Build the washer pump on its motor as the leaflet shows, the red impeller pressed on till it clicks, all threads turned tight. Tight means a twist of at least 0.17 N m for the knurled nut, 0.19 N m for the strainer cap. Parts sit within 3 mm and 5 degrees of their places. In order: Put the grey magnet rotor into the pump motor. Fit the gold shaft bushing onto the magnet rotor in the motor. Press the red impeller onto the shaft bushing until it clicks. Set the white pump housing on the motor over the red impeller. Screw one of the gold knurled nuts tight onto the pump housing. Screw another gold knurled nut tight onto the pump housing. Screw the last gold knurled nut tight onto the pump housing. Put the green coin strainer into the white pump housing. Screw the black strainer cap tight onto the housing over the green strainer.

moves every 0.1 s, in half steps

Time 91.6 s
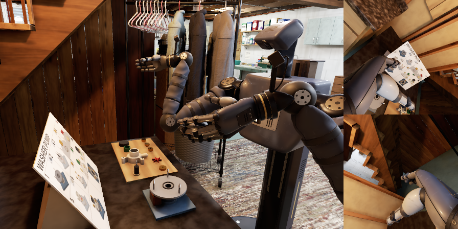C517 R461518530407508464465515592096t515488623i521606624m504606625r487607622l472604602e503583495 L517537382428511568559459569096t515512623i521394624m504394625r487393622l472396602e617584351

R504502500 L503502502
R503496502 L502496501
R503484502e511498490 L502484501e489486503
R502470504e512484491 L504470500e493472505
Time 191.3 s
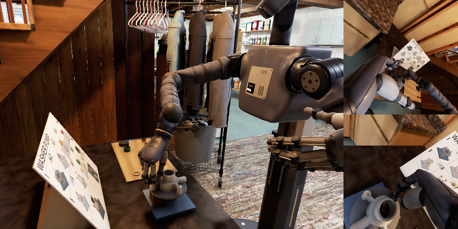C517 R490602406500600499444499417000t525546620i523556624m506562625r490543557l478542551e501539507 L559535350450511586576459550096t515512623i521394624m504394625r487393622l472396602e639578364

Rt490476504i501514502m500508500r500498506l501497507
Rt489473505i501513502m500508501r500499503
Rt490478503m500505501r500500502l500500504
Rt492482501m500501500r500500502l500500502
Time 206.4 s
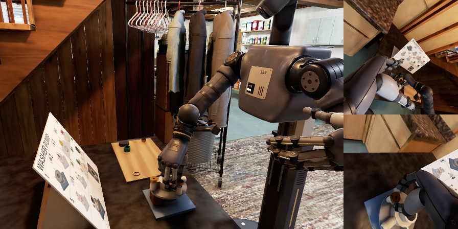C517 R507602401500600501452501412033t511521624i524569625m506570625r490540566l479540558e523575500 L559535350450511586576459550096t515512623i521394624m504394625r487393622l472396602e638578364

R526498480t504502501i500501500e503496483
R520498474l500499501e500492479
R518500478t507508500e495488485 L502502497
R522500513t505510499e486494520
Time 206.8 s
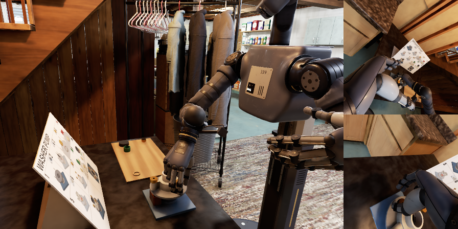C517 R512602398500600500452500412032t516522625i524570625m507570625r490540566l479539560e523573497 L560535350450511586576459550096t515512623i521394624m504394625r487393622l472396602e639578364

R526500550t503509499
R505500551t499501500 L497498505
R482498531t498498500
R468502523 L500500500
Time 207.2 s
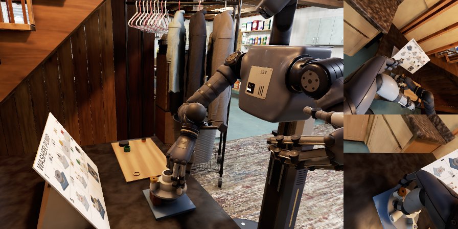C517 R513602405500600499453499412033t516526624i524570626m508577627r490540566l478539560e521574505 L560535351450511586576459550096t515512623i521394624m504394625r487393622l472396602e639578364

R466502519m498491498
R464502495t499499500m499491498
R466502466i498493499
R491500464m500501500
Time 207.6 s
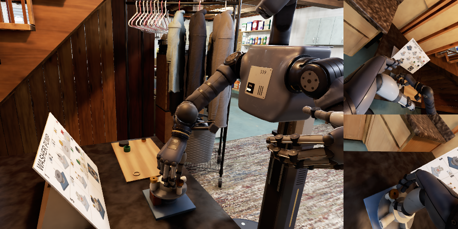C517 R506602404501600500452500412030t515524624i524570626m506568625r490540566l478539560e519572503 L559534351450512586576459550096t515512623i521394624m504394625r487393622l472396602e639578364

R515500479i500499500
R525500485i500501500
R526498480t504502500
R520498474t506504500e501490478
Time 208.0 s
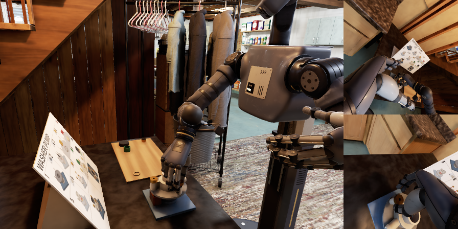C517 R509602400500600500452500412036t510518625i523570625m506570625r490540566l478539560e521572500 L559535351450512586576459550096t515512623i521394624m504394625r487393622l472396602e638578364

R518500478t507507500e492484486 L502500497
R523500511t505510499e484492519
R526500550t503508499e488506548
R505498551t499501500 L497498505
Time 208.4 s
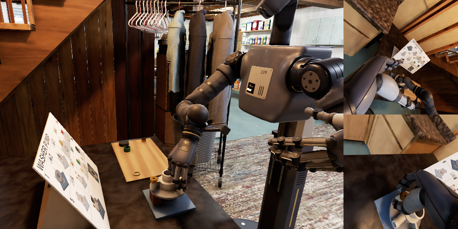C517 R514602404500600500452500412030t518526624i523570625m506573626r490540566l478539560e519571503 L560535350450511586576459550096t515512623i521394624m504394625r487393622l472396602e639578364

R481500533t498498500
R468504523
R467502517m499490498
R464502495i499495499m500491498
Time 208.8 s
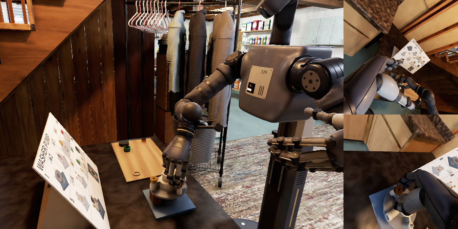C517 R510602407500600499453500412034t516524624i525576626m506571625r490540566l478539560e517571508 L560535350450511586576459550096t515512623i521394624m504394625r487393622l472396602e639578365

R465502468i499493499m500496499
R491500464m500501500
R516500477i500499500
R525500485i500501500
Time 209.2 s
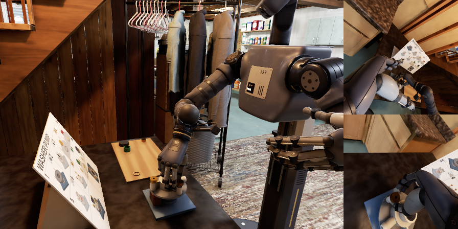C517 R507602401500600500452501412033t511521624i524569625m506569625r490540566l478539560e517569502 L559535350450511586576459550096t515512623i521394624m504394625r487393622l472396602e638578364

R525500482
R516500484t506504500 L502500501
R509500489t507507500 L502500497
Rt505509500
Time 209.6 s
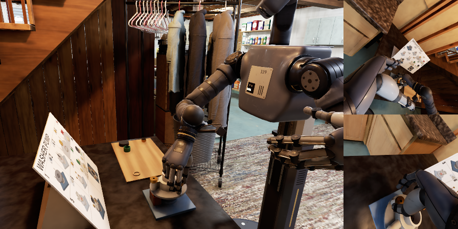C517 R510602399500600500452500412036t515518625i524570625m506569625r490540566l478539560e518569500 L560535351450511586576459550096t515512623i521394624m504394625r487393622l472396602e639578364

Rt503510499
R497500501t502509499 L499500502
Rt501509498
Rt500508498
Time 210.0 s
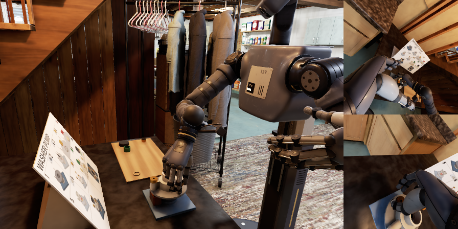C517 R510602399500600500452500412032t518523625i524570625m506569625r490540566l478539560e519569500 L560535351450511586576459550096t515512623i521394624m504394625r487393622l472396602e639578364

R499500495t498508498
R503498488
R509498489t497507499
R519500523t497506499
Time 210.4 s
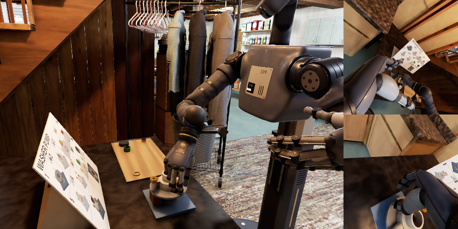C517 R511602397500600500452500412028t517526624i524570625m506569625r490540566l478539560e519569498 L560535351450511586576459550096t515512623i521394624m504394625r487393622l472396602e639578364

R524500554t497504500
R502500548t499497501
R479500527t500495501
R468502523t500495501
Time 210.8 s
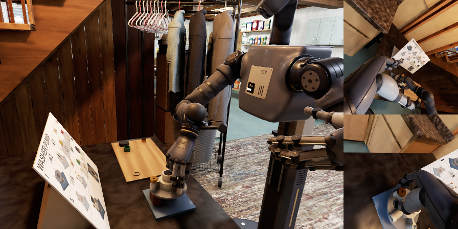C517 R513602405500600499453499412031t515527624i524570625m507577626r490540566l478539560e518572506 L560535350450511586576459550096t515512623i521394624m504394625r487393622l472396602e639578364

R467502517m499491498e484490519 L497500501
R464502490t500498500m500492498
R469502466i498493500m500497500
R494498466m500501501
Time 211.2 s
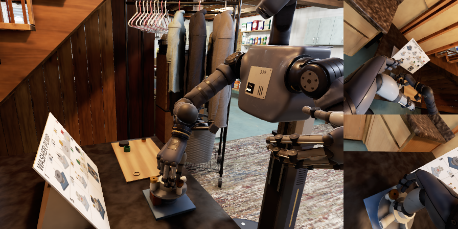C517 R506602403501600500452500412030t515524624i524570625m506568625r490540566l478539560e516569504 L559534351450512586576459550096t515512623i521394624m504394625r487393622l472396602e638578364

R517500480i500499500
R524500484i500501500
R526498480t504502500m500501500
R521500473t506505500 L503500499
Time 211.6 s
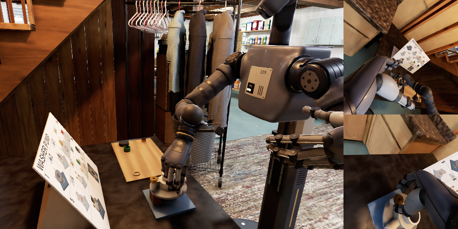C517 R510602399500600500452500412037t511517625i523570626m506570626r490540566l478539560e518569500 L559534351450512586576459550096t515512623i521394624m504394625r487393622l472396602e638578364

R519500479t507508500
R522500518t505510499
R524500554t502507499
R503500550t499500500 L497498505
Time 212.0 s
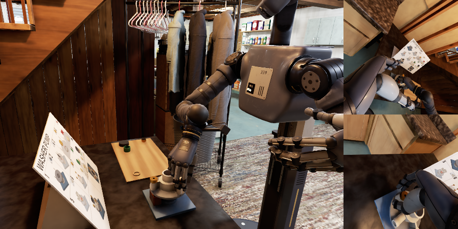C517 R514602403500600500452500412029t517526624i523570626m506570625r490540566l478539560e519571503 L560535350450511586576458550096t515512623i521394624m504394625r487393622l472396602e639578364

R480500530t498498500
R468504523m499493498 L500500500
R467502517m499490498 L500500500
R463502492i499495499m500491497
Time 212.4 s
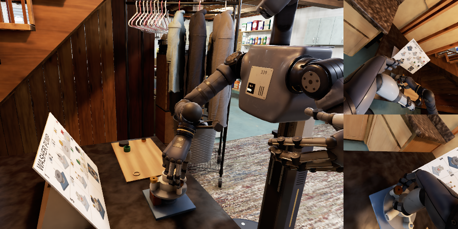C517 R509602407500600500453500412033t516524624i525575626m506569625r490540566l478539560e517571508 L560535350450511586576459550096t515512623i521394624m504394625r487393622l472396602e639578364

R467502465i498492499m500497499
R492500465i499496499m500501500
R517500480i500499500m500502501
R526500483i500501500m500502501
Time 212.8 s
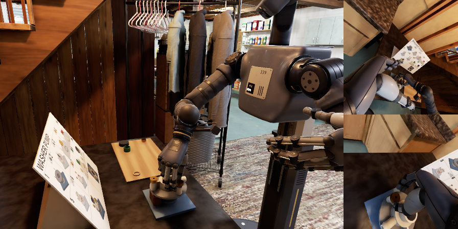C517 R507602401500600500452501412033t511521624i523569625m506569625r490540566l478539560e517569502 L559535350450511586576459550096t515512623i521394624m504394625r487393622l472396602e638578364

R526500480
R521500473t506505500i500501500e504494477
R518500478t506507500
R522500518t504509499 L500502496
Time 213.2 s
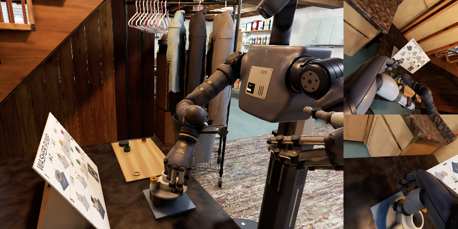C517 R512602398500600500452500412032t516523625i523570625m506570625r490540566l478539560e518569498 L560535350450511586576459550096t515512623i521394624m504394625r487393622l472396602e639578364

R524500554
R502500552t499500500
R478498529
R468502523m499493498
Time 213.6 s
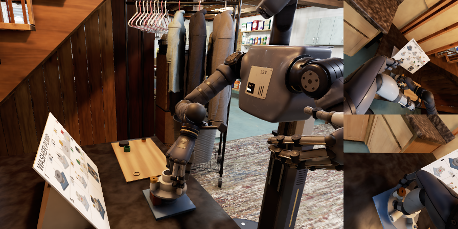C517 R512602406500600499453499412035t516525624i524572626m507577627r490540566l478539560e518571506 L560535350450511586576459550096t515512623i521394624m504394625r487393622l472396602e639578364

R467502517t499499500m499490497
R464502490m500491498 L498498503
R469502466i498493499m500497499
R494500466m500501501
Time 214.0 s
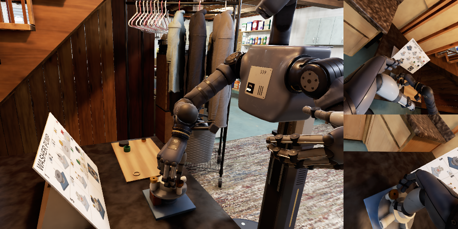C517 R506602403501600500452500412029t515524624i523569625m506568624r490540566l478539560e517569504 L559534351450512586576459550096t515512623i521394624m504394625r487393622l472396602e639578364

R517500480i500499500m500502501
R524500484i501501500
R524500479t504502500m500501500
R521500473t506505500 L502500501
